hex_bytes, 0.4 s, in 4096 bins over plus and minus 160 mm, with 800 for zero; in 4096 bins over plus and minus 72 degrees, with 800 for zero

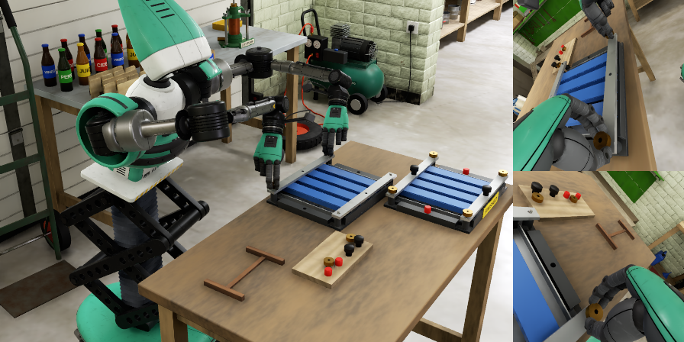R 47 875 1649, 0 100 -2, -18 -2 -98, 18, tips 16 31 124, 24 62 125, 6 65 125, -10 43 56, -22 42 51. L 224 876 1870, 1 100 -2, 21 2 98, 18, tips 16 -31 124, 24 -63 125, 6 -64 125, -10 -42 57, -22 -41 52. Base. Camera 940, 0 45 89, 100 0 0

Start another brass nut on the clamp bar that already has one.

8067FE7FD801803874BDD8037AE80C80684A8068028428078008008008008008007FC800800808804A32C8E8118818238117968188027A581A8008008007FD802817800800800
